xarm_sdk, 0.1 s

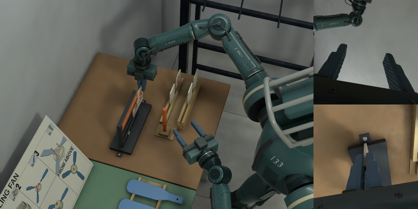R 461 -503 915, 6 11 -99, -86 51 1, 4. L 372 -143 1106, 32 -95 0, 95 32 -1, 60. Base. Camera 648 827 2571, -11 -59 -80, -98 20 -1
right.set_servo_cartesian([460.6, -503.0, 914.8, 179.7, 7.4, -120.5])
right.set_gripper_position(33)
left.set_servo_cartesian([371.6, -142.6, 1105.5, -131.1, 89.6, 157.5])
left.set_gripper_position(466)
base.move(0.0, 0.0, 0.0)

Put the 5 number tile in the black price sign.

right.set_servo_cartesian([469.8, -488.6, 913.8, 179.8, 7.6, -120.5])
right.set_gripper_position(2)
left.set_servo_cartesian([371.2, -142.9, 1105.5, -130.7, 89.6, 157.9])
base.move(-0.1, 0.0, 0.0)
